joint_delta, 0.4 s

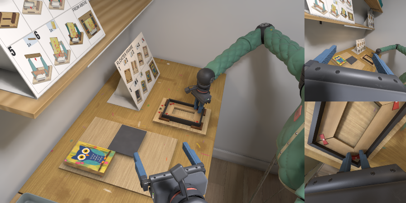R joints 79 72 -100 132 -107 77 17, 529 -337 46, 0 -1 -100, 70 -71 0, 25. L joints 23 40 37 122 -72 85 -14, 568 484 508, 56 -83 -7, -82 -56 6, 110. Torso joints 672. Base. Camera 504 957 1008, 17 -78 -60, -95 -28 10

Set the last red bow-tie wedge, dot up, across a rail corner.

R497499499499497498502510 B500500500
